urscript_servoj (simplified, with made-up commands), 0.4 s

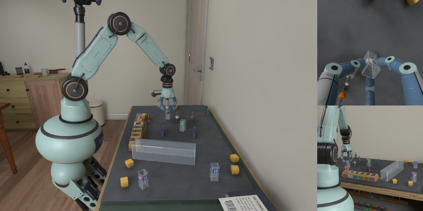R joints -18 26 106 -4 39 -61, 443 153 69, 1 1 -100, 13 99 1, 29, tips 0 -20 146, 21 12 147, -21 12 147. Torso joints 274. Base. Camera 392 -961 529, 0 93 -36, 100 0 -2
servoj([-0.3228, 0.4537, 1.8558, -0.0675, 0.6887, -1.0709])
rq_move(202)
set_thumb([0.000, -0.020, 0.146])
set_index([0.021, 0.012, 0.147])
set_middle([-0.021, 0.012, 0.147])
set_torso([0.274])
set_base([0.000, 0.000, 0.0000])

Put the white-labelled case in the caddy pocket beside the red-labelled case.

servoj([-0.3190, 0.3738, 1.8770, -0.0623, 0.7476, -1.0854])
rq_move(239)
set_thumb([0.000, -0.010, 0.142])
set_index([0.005, 0.003, 0.140])
set_middle([-0.005, 0.003, 0.140])
